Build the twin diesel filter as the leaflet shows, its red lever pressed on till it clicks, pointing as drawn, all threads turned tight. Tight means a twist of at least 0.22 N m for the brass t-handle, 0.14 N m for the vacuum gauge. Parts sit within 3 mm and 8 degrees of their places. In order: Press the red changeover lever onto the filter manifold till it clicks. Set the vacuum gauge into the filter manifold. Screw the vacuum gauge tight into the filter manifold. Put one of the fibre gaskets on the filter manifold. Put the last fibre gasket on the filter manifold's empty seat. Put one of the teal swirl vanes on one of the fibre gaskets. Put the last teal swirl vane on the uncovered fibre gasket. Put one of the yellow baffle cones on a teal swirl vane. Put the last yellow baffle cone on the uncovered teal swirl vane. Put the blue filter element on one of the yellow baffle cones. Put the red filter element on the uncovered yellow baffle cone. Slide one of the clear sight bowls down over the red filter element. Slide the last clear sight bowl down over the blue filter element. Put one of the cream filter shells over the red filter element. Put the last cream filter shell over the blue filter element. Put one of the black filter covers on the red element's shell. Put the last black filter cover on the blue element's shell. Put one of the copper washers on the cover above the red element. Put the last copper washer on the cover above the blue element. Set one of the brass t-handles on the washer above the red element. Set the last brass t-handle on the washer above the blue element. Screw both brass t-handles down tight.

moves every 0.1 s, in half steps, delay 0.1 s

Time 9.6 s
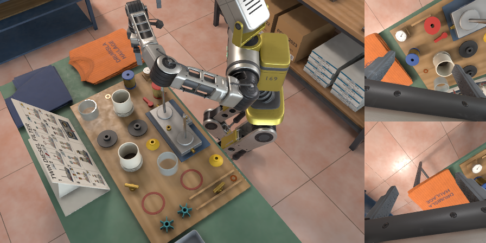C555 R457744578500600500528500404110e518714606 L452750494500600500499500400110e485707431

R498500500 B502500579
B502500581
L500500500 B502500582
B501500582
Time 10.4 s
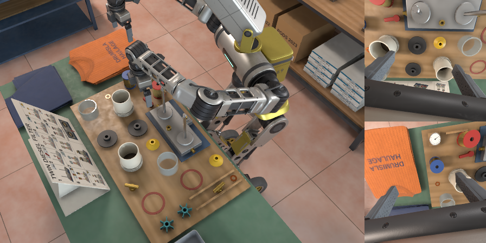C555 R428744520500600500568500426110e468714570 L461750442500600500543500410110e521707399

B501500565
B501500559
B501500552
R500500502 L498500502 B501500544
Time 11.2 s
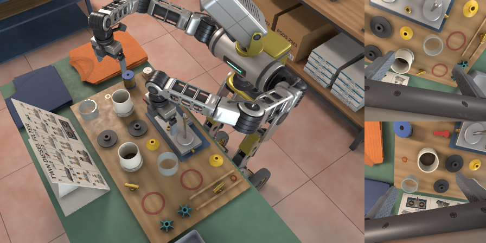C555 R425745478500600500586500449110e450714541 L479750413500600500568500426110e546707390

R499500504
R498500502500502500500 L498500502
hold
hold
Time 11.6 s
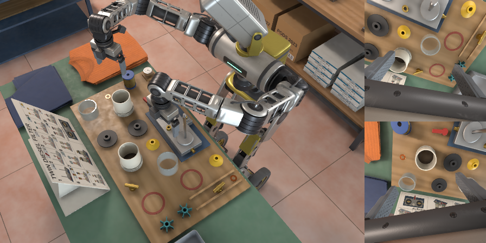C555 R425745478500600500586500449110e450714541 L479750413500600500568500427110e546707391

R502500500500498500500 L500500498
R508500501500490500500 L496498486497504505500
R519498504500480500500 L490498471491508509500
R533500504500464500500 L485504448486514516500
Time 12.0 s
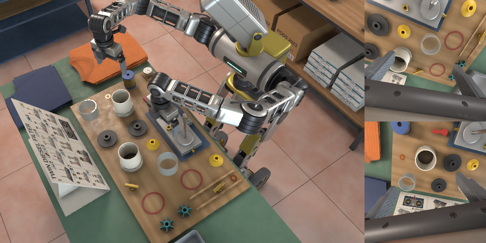C555 R426744478500600500588500453110e450715541 L478750411498600498566500425110e547707390

R545508506500452500480 L478514428483520521500
R549536505500444500500 L475544421483524525500
R549562505500440500460 L475574419482524529494
R551576507500436498464 L474588417482524531500
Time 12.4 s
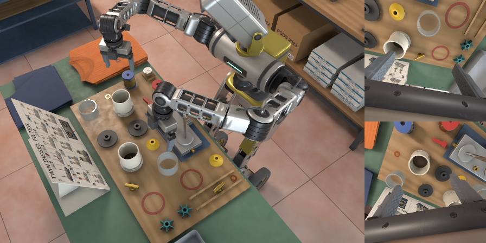C555 R435750479499600500599501489076e450719547 L474756396481597488554500416110e554712382

R555580507500434498474e506526531 L472588413482524533500
R557582506500434500500 L472586411485526534500
R557580506500436500500 L474586411487526534500
R556576509500440500500 L474582415488524532500
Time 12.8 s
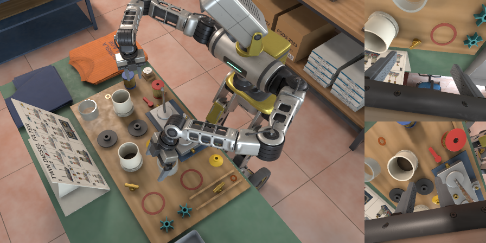C555 R449769481499600500590500543036e451725552 L467778375452586482535500406104e564726372

R551574507500446500500 L475578423492520529497
R533578506500462498500 L483580450495514521497
R514584502500480498500 L493584479497508510497
R502592502500492500500 L497570496499502504500
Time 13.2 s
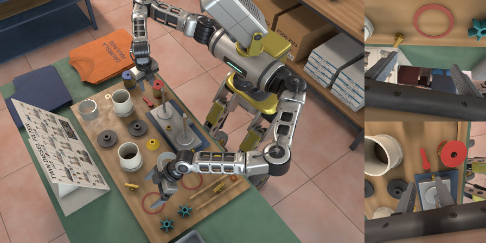C555 R456784482500600500575500566036e452731554 L464793364439577485524500403101e568738370

R500592500 L500548500e494518503
R500570500 L500524500e498504502
R498544500
R500520500
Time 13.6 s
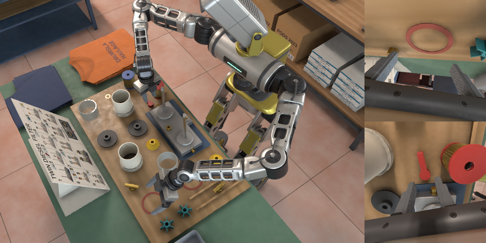C555 R456801482500600500573500568036e451734553 L464802364438577484524500403101e568741370

R500506500
hold
hold
hold
R500512500
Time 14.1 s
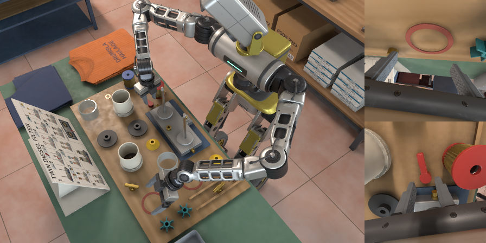C555 R456803482500600500573500568036e451734553 L464802364438577484524500403101e568741370

R502524500500500498500
R502534500
R500538500
R500530500
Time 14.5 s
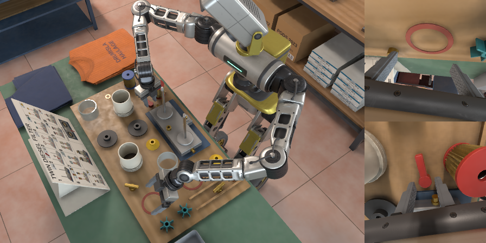C555 R456810482501600500573499568036e450736552 L464802364438577484524500403101e568741370

R500518500500500500479
R500508500
hold
hold
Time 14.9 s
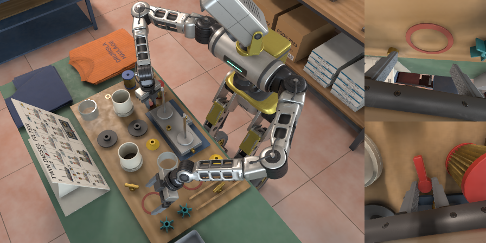C555 R457811482501600500573500568025e450737551 L464802364438577484524500403101e568741370

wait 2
R500498500
R500488502500502500500
R502472500500504500500
R510444499500510500500
R518420498500516500500
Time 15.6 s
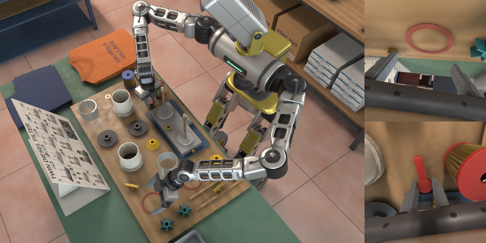C555 R458803482500600500577500564025e451736553 L464802364438577484524500403101e568741370

R524406499500522500500e505470507
R530402498502530500500e502464498
R544406494502542500500
R557418490502554500500
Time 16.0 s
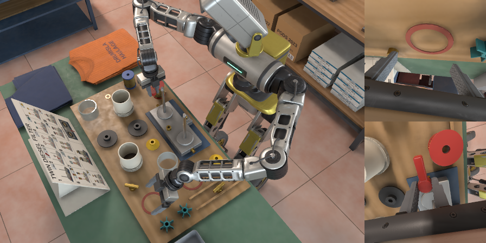C555 R466782481500600500591500541025e451729553 L464802364438577484524500403101e568742370

R564440483500562498500
R567464477500568498500
R570486468502574498500
R571500460502578498500
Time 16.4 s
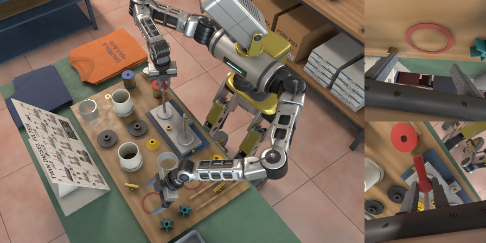C555 R478776477500600500600500498025e448722542 L464802364438577484524500403101e568742370

R568508450500580498500e488464409
R561514443500580500500e493464402
R550532441500576500500
R542552442498568500500
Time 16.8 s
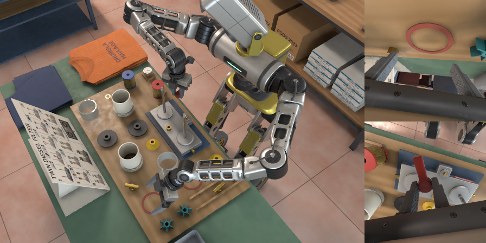C555 R493781464500600501579501438025e447716521 L464802364438577484525500403101e568741370

R531566449498556498500
R523570459498546498500
R512556472500530500500
R506536485500516500500
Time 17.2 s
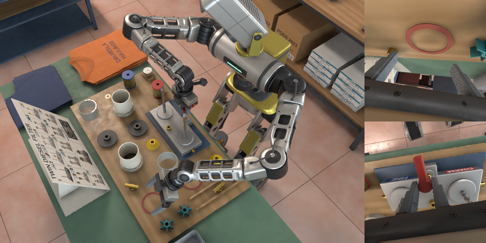C555 R497793457500600501558501418025e448720506 L464802364438577484525500403101e568741370

R503518494498508500500
hold
hold
hold
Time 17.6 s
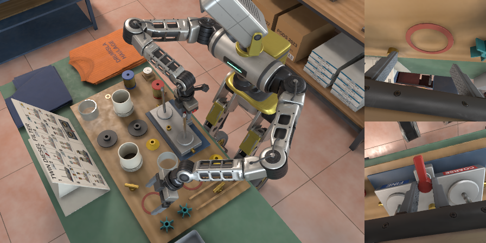C555 R498795456500600500556500417025e448722505 L464802364438577484524500403101e568741370

R496506501
R496512501
R498516500
R500516500
R500522500e501502494
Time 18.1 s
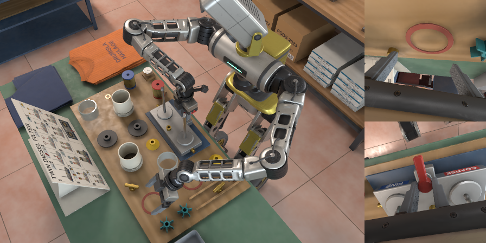C555 R497798456500600500556500417025e447723505 L464802364438577484524500403101e568741370

R500526500e501508492
R500524500
R498522500
R498522500
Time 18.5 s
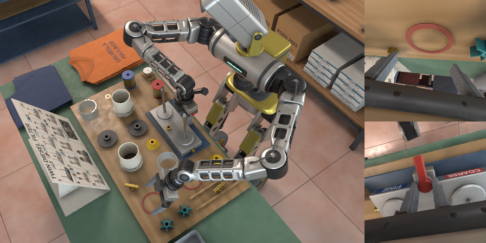C555 R497801456500600499556500417026e447724504 L464802364438577484524500403101e568741370

hold
hold
R498508500
R498502500
R498496500
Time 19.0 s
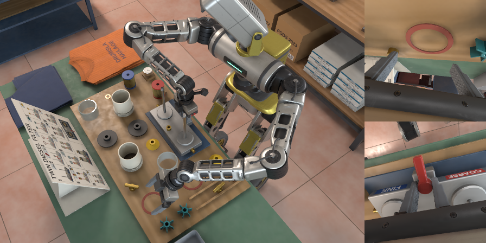C555 R497801456500600500556500417026e447725504 L464802364438577484524500403101e568741370

R498494500
hold
hold
R498492500500500500510
hold
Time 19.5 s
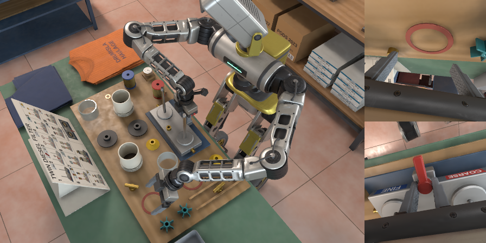C555 R497801456500600500556500417036e447725504 L464802364438577484524500403101e568741370

R500496500
hold
R500492500
R500474500
R495452509502494500500
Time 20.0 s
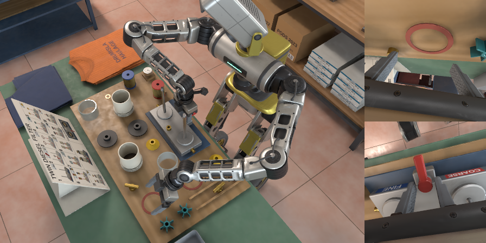C555 R497799456500600500556500417036e447723505 L464802364438577484524500403101e568741370

R485430524502484498500
R472416544502474498500
R462412560504466497500
R455428573505460495500e505486610
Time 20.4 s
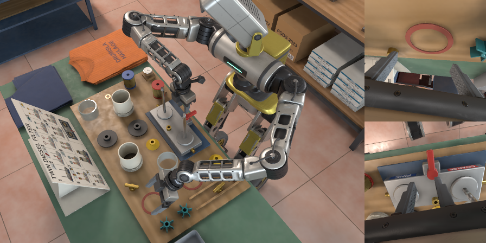C555 R493783463501600501567500426036e447717520 L464802364438577484524500403101e568741370

R450458579505456495500e508508616
R443492587506454497506e512532615
R440520593508448497500e520546616
R439532599508444497513
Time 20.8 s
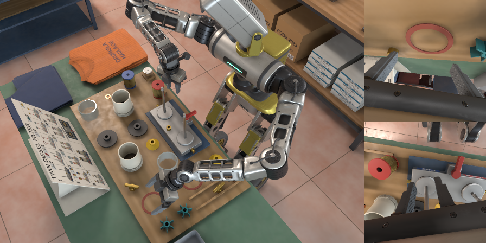C555 R480777483503600506590500456042e449722546 L464802364438577484524500403101e568741370

R437534601508444499500
R435532600510444499504
R435532600510444501500
R435530602508444501500
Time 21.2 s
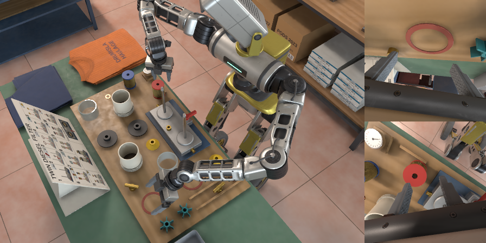C555 R466784504501599512600499497053e461734569 L464802364438577484524500403101e568741370

R435528602508444503500
R442530593508450503500
R450534577508458503500e563526548
R463540556506470503500e544520528
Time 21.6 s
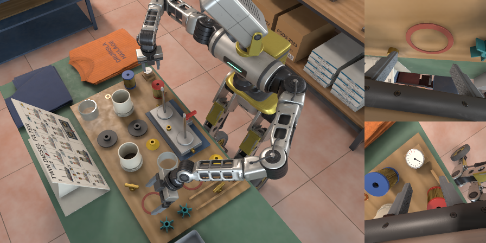C555 R453790523495599516595500533053e476741583 L464802364438577484524500403101e568741370

R478540531505482503500e524512513
R490530515502490502500
R497516506
hold
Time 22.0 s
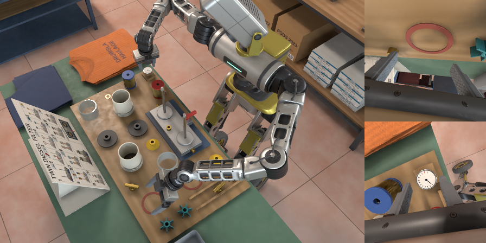C555 R450797527493598517591500541053e480743586 L464802364438577484524500403101e568741370

hold
hold
R502508500
R504518499
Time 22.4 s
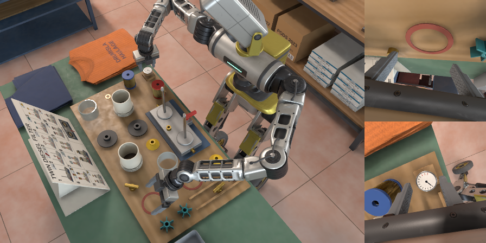C555 R451797527492598517591500541053e480743586 L464802364438577484524500403101e568741370

R502526500
R500530500
R500524500
R500514500500502500482
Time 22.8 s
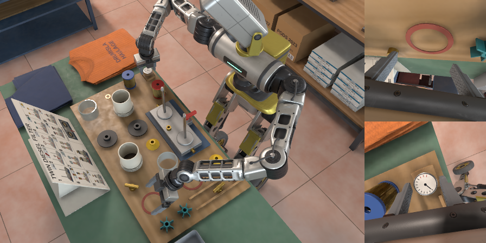C555 R451803527492598517591500541052e480742585 L464802364438577484524500403101e568741370

R500506500
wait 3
R500502500500500500490
R500500500
R500488502
R500468500500498500500
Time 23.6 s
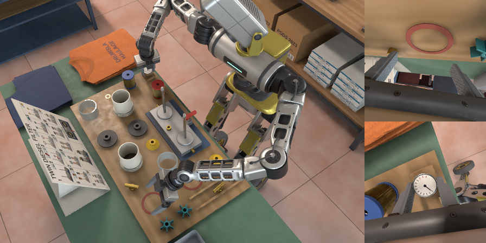C555 R451803528493598518591500540042e480742585 L464802364438577484524500403101e568741370

R499440492500490502500
R495420478500482502500
R488422457500468500500
R483438438502454498500
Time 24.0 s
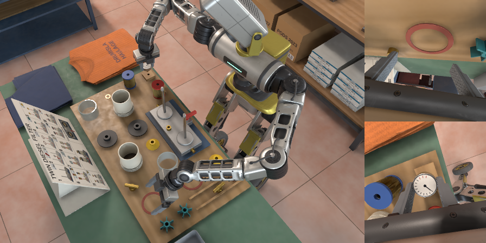C555 R450788523489598516585501553042e476741583 L464802364438577484524500403101e568741370

R483458418502440500500
R487472405500430500500
R493478402500424500500
R497478402498422500500
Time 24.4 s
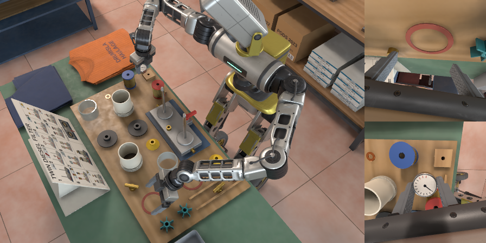C555 R447781503483598510549499587042e461734569 L464802364438577484525500403101e568741370

R505476404498422500500e457464435
R513474405500420500500
R520472408500420500500
R526474410498420498500
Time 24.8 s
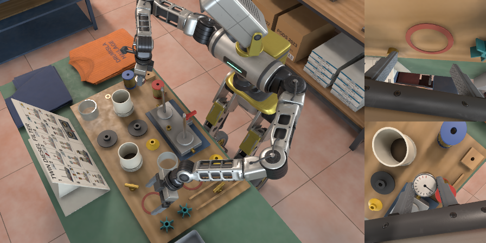C555 R449776485480598501499499600042e452727555 L464802364438577484525500403101e568741370

R532474413498420498500
R541474414500420500500
R547476417500420500500e485470431
R554478420498422500500
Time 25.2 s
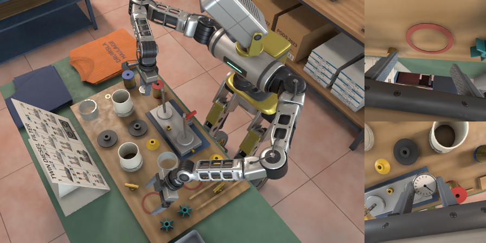C555 R459770464485598489436499577042e448721540 L464802364438577484525500403101e568741370

R560488423498424500500
R565504427500426500500
R560528437500436498500
R554550450498448498500
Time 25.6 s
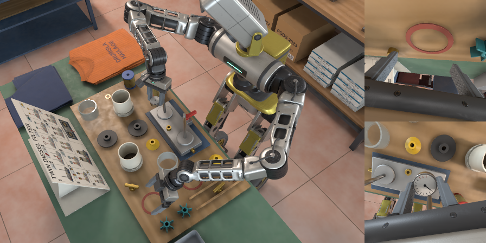C555 R471770450492598483408499538042e446720524 L464802364438577484525500403101e568741370

R540572466498460500500e494526458
R528588480500472500500e494532471
R515576492500484500500
R506550499
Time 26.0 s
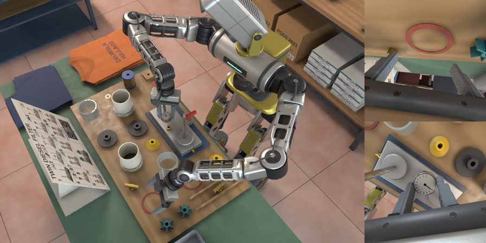C555 R479787444498598482401500511042e445726516 L464802364438577484524500403101e568741370

R500524500
R498508500500500500500
hold
hold
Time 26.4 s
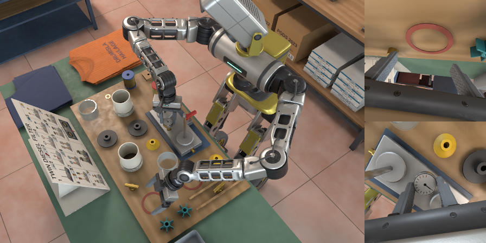C555 R479790444498598481401500510042e445728516 L464802364438577484524500403101e568741370

R500498500
hold
R500504500
R500508502
R502512502498500498500
R500510502
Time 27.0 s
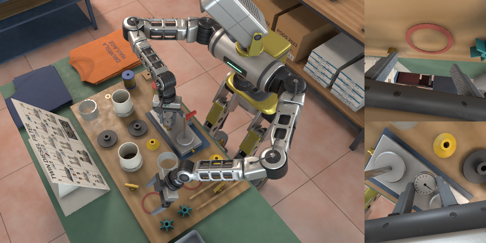C555 R479792444498598481401500510042e445729517 L464802364438577484524500403101e568741370

R500506500
hold
hold
R500502500500522500500
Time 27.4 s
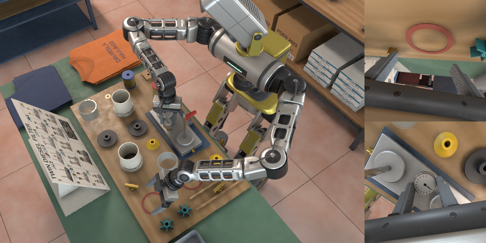C555 R479792444498598481401500510042e444729517 L464802364438577484524500403101e568741370

R500502500500548500500
R500502500500578500500
R500502500500600500500e505490463
R500502500500608500500
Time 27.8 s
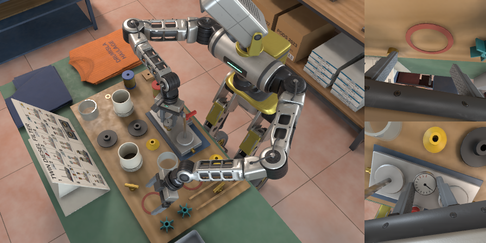C555 R479792444487598485426500567042e445728512 L464802364438577484524500403101e568741370

R500502500500610500500
R500502500500612500500
R500502500500612500500e510498458
R500502500500612500500
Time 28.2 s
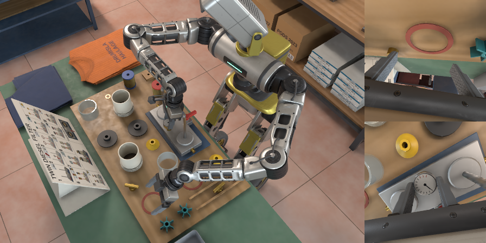C555 R479792444480598500500500600042e447728502 L464802364438577484524500403101e568741370

R500502500500612500500
R498502500500610500500e507504477
R500502500500610500500
R500502500500612500500
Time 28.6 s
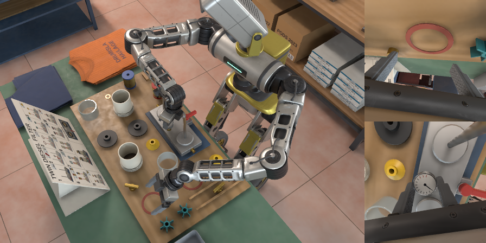C555 R479793444486598514573500568042e449729497 L464802364438577484524500403101e568741370

R500502500500612500500e500504498
R500502502500610500500
R500502502500610500500
R500502502500612500500e494504517
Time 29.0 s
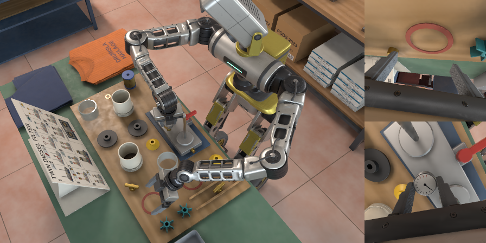C555 R479793444499598520600500502042e448730498 L464802363438577484524500403101e568741370

R500502500500612500500
R500502500500610500500
R500502500500610500500e490502534
R500502500500612500500
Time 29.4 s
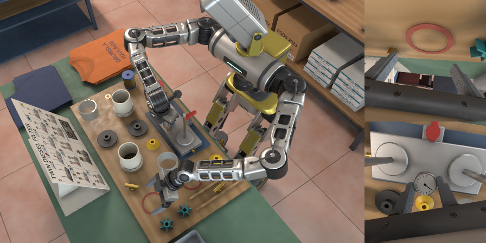C555 R479793444515598512561500421042e447731503 L464802364438577484524500403101e568741370

R500502500500612500500
R500502500500610500500e494492541
R500502500500610500500
R500502500500610500500
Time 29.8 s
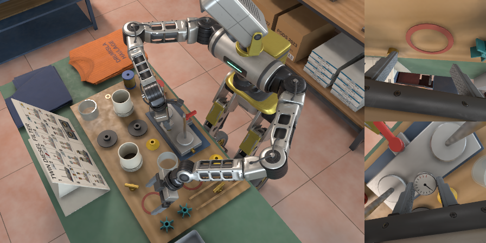C555 R479793444519598497483500401042e445729512 L464802364438577484524500403101e568741370

R500502500500608500500
R500502500500588500500
R500502500500562500500e500490514
R500502500500532500500
